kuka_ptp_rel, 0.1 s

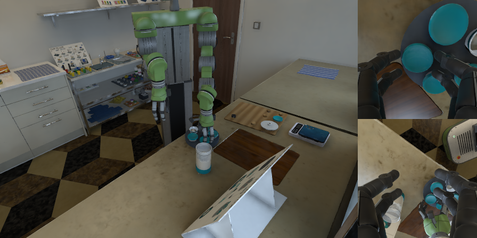R joints 2 14 92 12 106 164 -53, 561 -216 235, -1 0 -100, -92 40 1, 57, tips 18 -37 146, 18 36 147, -18 36 147, -18 -36 147. L joints -21 34 13 65 121 146 138, 585 6 60, 0 0 -100, -100 7 0, 53, tips 18 34 147, 18 -35 147, -18 -35 147, -18 34 147. Torso joints 754. Base. Camera 1434 -332 759, -82 19 -54, 25 97 -5

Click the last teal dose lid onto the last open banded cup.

R: GRIP(56.8)
L: PTP_REL {A1 1.62, A2 -1.57, A3 2.83, A4 0.13, A5 -3.05, A6 3.54, A7 -3.26}
L: GRIP(57.2)
L: SET_thumb({thumb_x 0.4, thumb_y 1.1, thumb_z 0.1})
L: SET_index({index_x 0.0, index_y -1.1, index_z -0.1})
L: SET_middle({middle_x 0.0, middle_y -1.1, middle_z 0.0})
L: SET_ring({ring_x 0.0, ring_y 1.4, ring_z 0.1})
